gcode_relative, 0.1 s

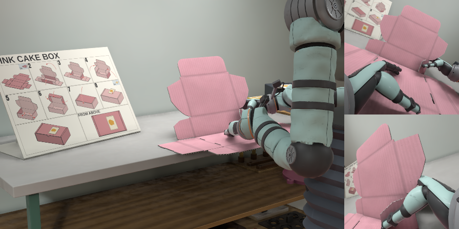R 547 27 49, -1 95 -31, 100 1 0, 81, tips 14 -14 102, 18 89 104, 4 90 105. L 408 92 24, 35 -85 -39, -90 -42 11, 81, tips 12 11 103, 18 -89 104, 4 -89 106. Base. Camera -719 1144 385, 81 -56 -20, -57 -82 -2

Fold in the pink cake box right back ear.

T1 G91 G1 X-0.3 Y-0.2 Z0.2
T2 G91 G1 X0.0 Y0.0 Z0.0 A0.0 B0.0 C0.0 S72.3
T2 M100 (middle) -0.5 -1.0 -1.3
